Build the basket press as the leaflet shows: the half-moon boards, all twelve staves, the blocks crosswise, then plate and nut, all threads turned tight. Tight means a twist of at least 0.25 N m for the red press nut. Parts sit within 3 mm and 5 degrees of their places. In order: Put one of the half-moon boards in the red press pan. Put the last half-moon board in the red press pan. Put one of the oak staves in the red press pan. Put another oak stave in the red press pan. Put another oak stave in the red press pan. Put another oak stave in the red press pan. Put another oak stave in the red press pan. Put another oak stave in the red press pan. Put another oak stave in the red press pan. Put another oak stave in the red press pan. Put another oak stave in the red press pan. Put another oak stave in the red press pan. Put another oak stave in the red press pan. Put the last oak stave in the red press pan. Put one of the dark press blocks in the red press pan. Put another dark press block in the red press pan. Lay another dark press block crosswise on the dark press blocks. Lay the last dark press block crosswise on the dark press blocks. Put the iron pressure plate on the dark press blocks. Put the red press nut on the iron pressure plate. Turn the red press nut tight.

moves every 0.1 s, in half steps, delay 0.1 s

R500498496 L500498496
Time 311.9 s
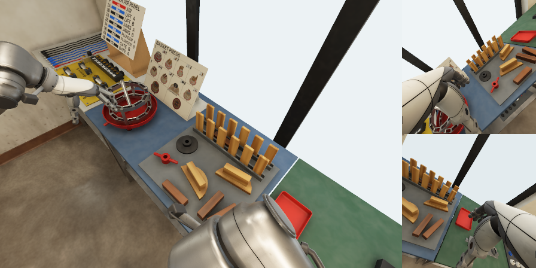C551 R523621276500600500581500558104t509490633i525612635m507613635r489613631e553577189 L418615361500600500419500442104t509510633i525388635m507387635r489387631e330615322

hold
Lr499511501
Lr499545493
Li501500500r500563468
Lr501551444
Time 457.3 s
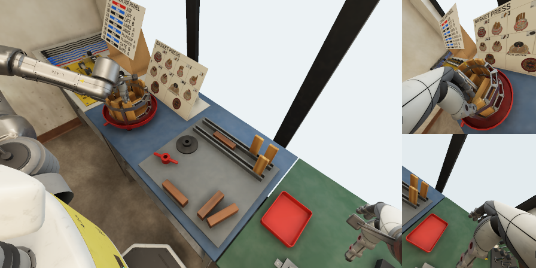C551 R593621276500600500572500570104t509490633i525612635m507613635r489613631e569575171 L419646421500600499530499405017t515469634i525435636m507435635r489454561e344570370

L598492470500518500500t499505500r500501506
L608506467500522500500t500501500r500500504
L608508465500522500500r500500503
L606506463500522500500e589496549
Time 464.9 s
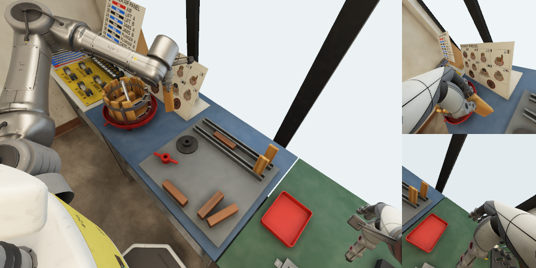C551 R593621276500600500572500570104t509490633i525612635m507613635r489613631e569575171 L466625415501600500538500407007t516463634i525440636m507439635r489454560e388561389

L396478539500464502500t500484495
L394478539500466502500t500484495
L394478539500466502500t499484495e442500478
L398478536500468500500t499484495e448500477
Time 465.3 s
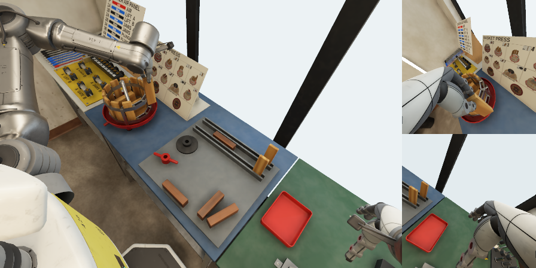C551 R593621276500600500572500570104t509490633i525612635m507613635r489613631e569575171 L445620423501600500559500420007t516463634i525440636m507439635r489454560e374562385

L416480529500472500500t499484495
L437486522500478502500t499484494
L465492512t499484494
Lt499484494
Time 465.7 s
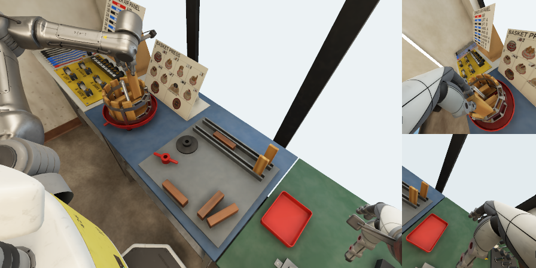C551 R593621276500600500572500570104t509490633i525612635m507613635r489613631e569575171 L429617429501600500573499432007t516462634i525439636m507439635r489454560e364562381

Lt499484495
Lt499484495
Lt499484495
Lt499484495
Lt499484494
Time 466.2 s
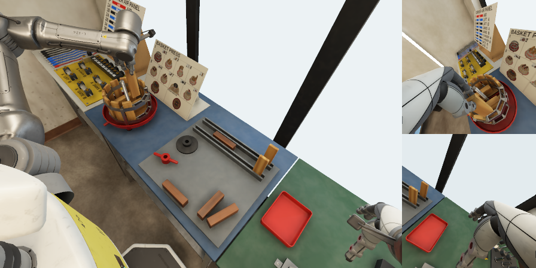C551 R593621276500600500572500570104t509490633i525612635m507613635r489613631e569575171 L428617429500600500573500432007t516463634i525440636m507439635r489454560e363562381

L500498496t499484494
Lt499484494
Lt499484495
Lt499484495
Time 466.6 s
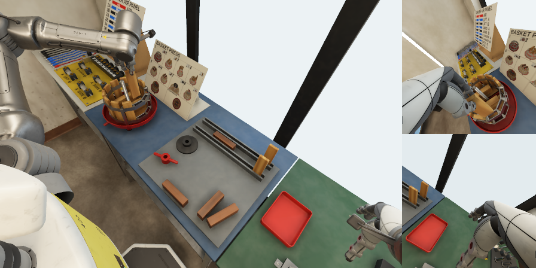C551 R593621276500600500572500570104t509490633i525612635m507613635r489613631e569575171 L429617429500600500573500432007t516462634i525439636m507439635r489454560e363562381

Lt499484495
L498512498502498498500t499484495
L496538496t499484494
L494552496504500498500t499484494
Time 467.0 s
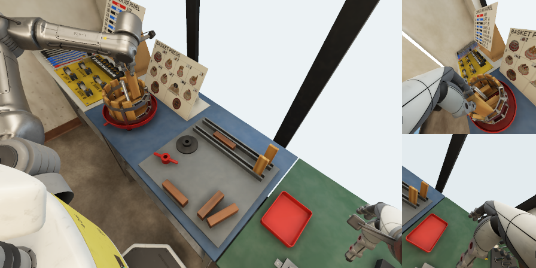C551 R593621276500600500572500570104t509490633i525612635m507613635r489613631e569575171 L429619429501600501574500432007t516463634i525440636m507439635r489454560e363563381

L494552496t499484494
L496556496502500498500t498484495
L498564496t498484495
L500574498t498484495
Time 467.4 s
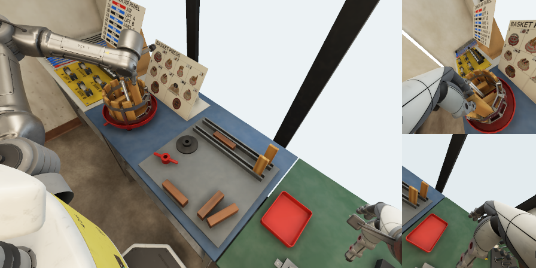C551 R593621276500600500572500570104t509490633i525612635m507613635r489613631e569575171 L428632429502600502574500432007t516463634i525440636m507439635r489454560e362565381

L500580500t498484494e519514515
L498576498t498484494
L498558498t498484494
L498546496t498484495
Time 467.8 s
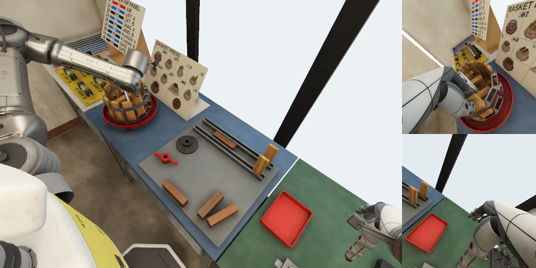C551 R593621276500600500572500570104t509490633i525612635m507613635r489613631e569575171 L428646429502600502574500432007t516463634i525440636m507439635r489454560e365569384

L498536498t498484495
L498526498t498484495
Lt498484494
Lt498484494
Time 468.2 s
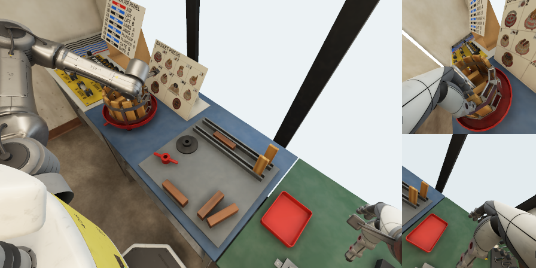C551 R593621276500600500572500570104t509490633i525612635m507613635r489613631e569575171 L428655429502600502574500432007t516463634i525440636m507439635r489454560e367571386

L498500498t498484494
Lt498484495
L498498498t499492498i499505499m500503499
Lt500500501i500500501m500501500
L498496498t500501500i500499500m500499500
L498494498
L500480498t500500499i500499499m500499499
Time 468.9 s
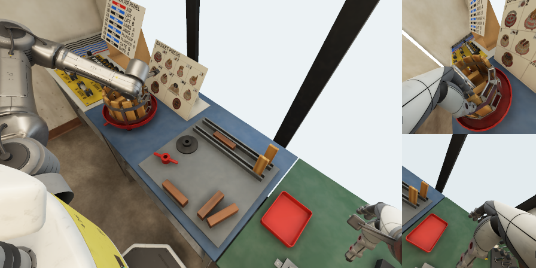C551 R593621276500600500572500570104t509490633i525612635m507613635r489613631e569575171 L428655429502600502574500432010t516465635i525439636m507438636r489454560e367571385

L500458498i500498500m500499500
L513442491500504500500t499504500i500495500m500495500r500500501
L535440478500512500500t499508500i500490500m500490500r500502505
L562454464500522500500t498511500i500488500m500488500r500501506e533482508
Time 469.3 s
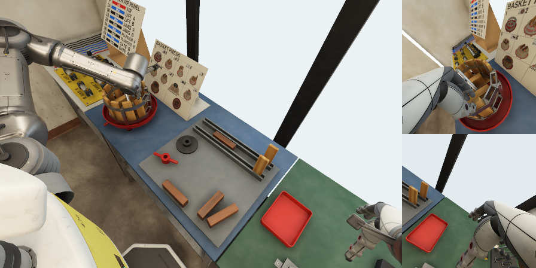C551 R593621276500600500572500570104t509490633i525612635m507613635r489613631e569575171 L429648428502600502573500432014t516466634i525436636m507436635r489454560e365569384

L583480451500528500500t499507500r500501506e555488519
L597500446500532500500t500503500r500501506e570496526
L601508444498534500500e574496525
L599508442498534500500r500501503
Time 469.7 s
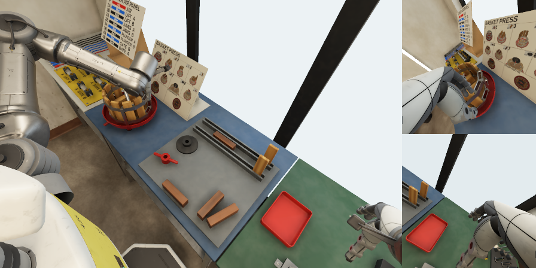C551 R593621276500600500572500569104t509490633i525612635m507613635r489613631e569575171 L443642420502600502561501421035t514475634i525425636m507425635r489455567e374567387

L597506442500534500500
L597506442500534500500
L599506444498534500500
L599506446498532498500e587500511
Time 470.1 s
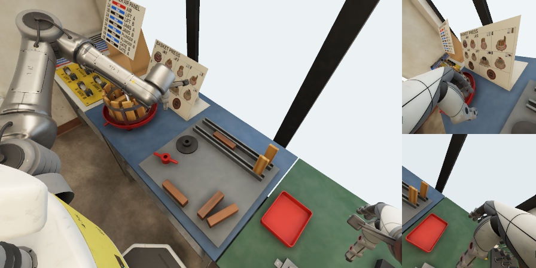C551 R593621276500600500572500570104t509490633i525612635m507613635r489613631e569575171 L464644409501600501540501408035t514475634i525424636m507424635r489457571e390567392

L599508446500532498500e589500506
L597506444500534498500e586506503
L597506442500534500500e588508498
L597506444500534500500e588508495
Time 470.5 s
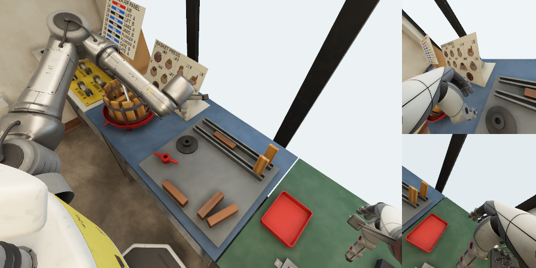C551 R593621276500600500572500569104t509490633i525612635m507613635r489613631e569575171 L485646397501600501517500401035t514475634i525424636m507424635r489457571e409567393

L597506444500534498500e586510491
L597506444500534498500e585512487
L597506444500534498500e581514485
L597506446498534498500e581516481
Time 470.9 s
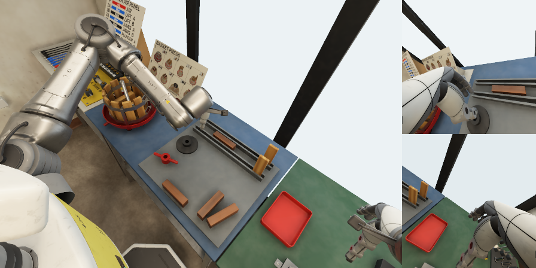C551 R593621276500600500572500569104t509490633i525612635m507613635r489613631e569575171 L509648384501600501489501401035t514475634i525424636m507424635r489457571e427569391

L597506446500534498500e579516477
L597506446500534498500e578516473
L597506446500534498500e574518471
L597504446500534498500e574520467
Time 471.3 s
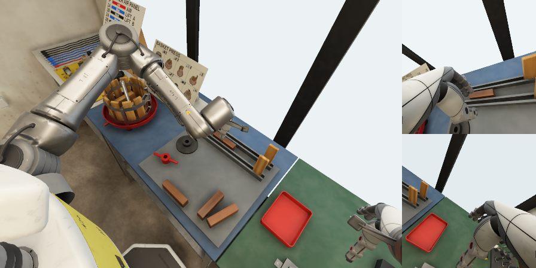C551 R593621276500600500572500569104t509490633i525612635m507613635r489613631e569575171 L530650372500600500465500406035t514475634i525424636m507424635r489457571e444571386

L597506446500532498500e574522463
L597506446500532498500e570522462
L597506446500534498500e566522460
L585504453500530498500e560522460
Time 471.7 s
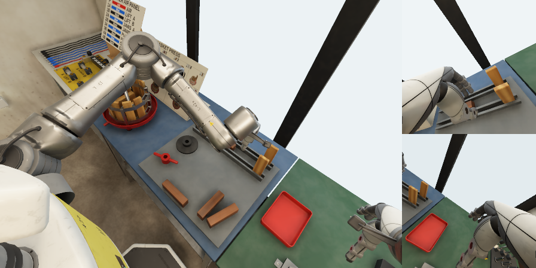C551 R593621276500600500572500569104t509490633i525612635m507613635r489613631e569575171 L549651361499600500446500416035t514475634i525424636m507424635r489457571e460575379

L568502462500524498500e550522465
L545502477500516498500e529516478
L517500491
hold
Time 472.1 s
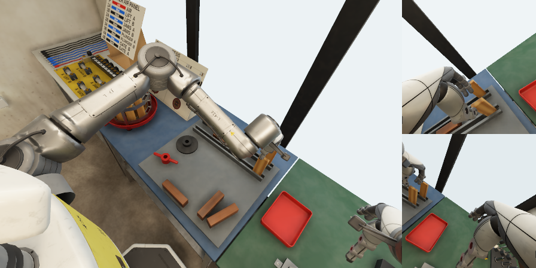C551 R594621276500600500572500569104t509490633i525612635m507613635r489613631e569575171 L567652351499600500429499429035t514475634i525424636m507424635r489457571e470578371

hold
L496498504500500498500
hold
hold
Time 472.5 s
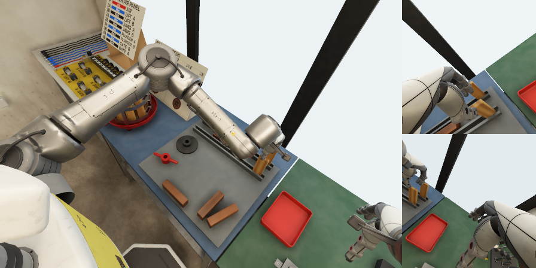C551 R593621276500600500572500570104t509490633i525612635m507613635r489613631e569575171 L567652351500600500429500430035t514475634i525424636m507424635r489457571e470578371

hold
hold
L494498502
hold
hold
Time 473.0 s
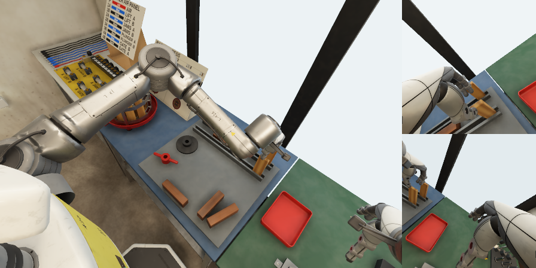C551 R593621276500600500572500569104t509490633i525612635m507613635r489613631e569575171 L567652351500600500429500430035t514475634i525424636m507424635r489457571e470578372

hold
L494516496500504500500t500497500i500505500m500504500
L492534495500506500500t501495500i500506500m500505500
L494542496i500507499m500505500
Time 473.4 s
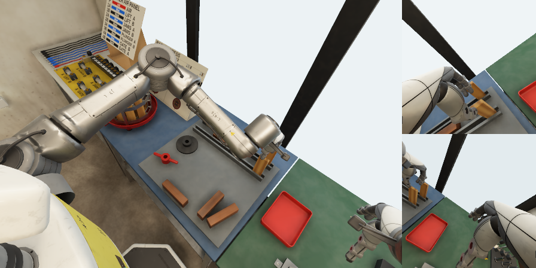C551 R593621276500600500572500570104t509490633i525612635m507613635r489613631e569575171 L567654352500600500428500430034t514475634i525425636m507425635r489457571e470579372

L496536498500502500500t501496500i500507499m500505500
L496522498t500497500m500505500
Lt500497500i500504500m500505500
Lt501497500i500503500m500505500
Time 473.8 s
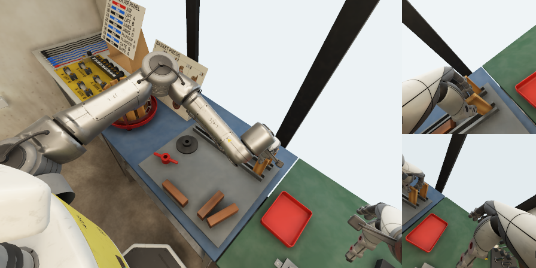C551 R593621276500600500572500570104t509490633i525612635m507613635r489613631e569575171 L567661351500600500427500432020t515469634i525434635m507432635r489457571e470584372

Lt501496500i500504500m500505500
Lt501496500i500504500m500505500
L498498502t501496500i500504500m500505500
Lt500501500i500499500m500506500
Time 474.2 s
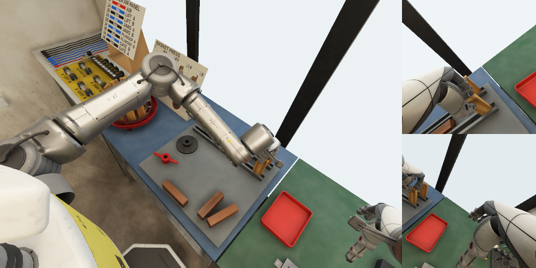C551 R593621276500600500572500570104t509490633i525612635m507613635r489613631e569575171 L566661351500600500427500432012t516466634i525438635m507438635r489457571e470584372

Lt500497499i500501499m499502499
Lt501490497i499504498m499503497r500499498
Lt502482495i499507498m499505496r500500497
L496494500t502482495i498508498m500507497r500500497
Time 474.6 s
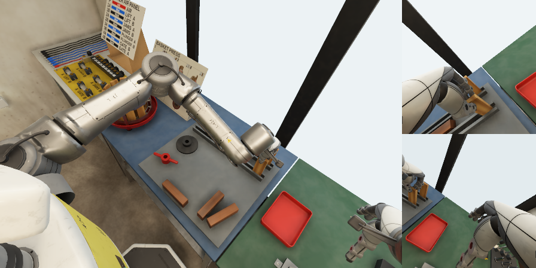C551 R593621276500600500572500570104t509490633i525612635m507613635r489613631e569575171 L567661351500600500427500432009t516465634i526439635m507440635r489457571e470584372

L496470500t501484495m500508497r500500497e502482496
L494442500t501485495m499508496r500500497e494462498
L477422511500492500500t501485495r500500497e480448505
L457420525500482500500t501485495i499508497r500499497e467448514
